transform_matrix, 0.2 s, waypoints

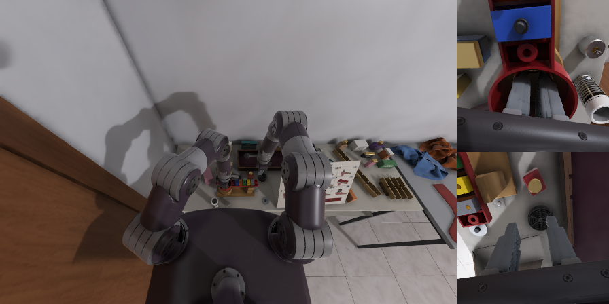R 444 -186 900, 0 0 -100, 100 0 0, 36. L 369 19 840, 0 0 -100, -97 26 0, 13. Base. Head 0 56. Camera 15 -1 1732, 56 0 -83, 0 -100 0
right matrix: 0.003 1.000 0.003 0.444 1.000 -0.003 0.001 -0.186 0.001 0.003 -1.000 0.900; gripper: 0.036
left matrix: -0.261 -0.965 -0.003 0.369 -0.965 0.261 -0.001 0.019 0.001 0.002 -1.000 0.840; gripper: 0.013
base: 0.000 0.000 0.000
head: -0.001 0.978

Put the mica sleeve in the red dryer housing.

right matrix: 0.003 1.000 0.004 0.444 1.000 -0.003 0.000 -0.186 0.000 0.004 -1.000 0.900
left matrix: -0.261 -0.965 0.000 0.369 -0.965 0.261 -0.002 0.019 0.002 -0.001 -1.000 0.834; gripper: 0.017
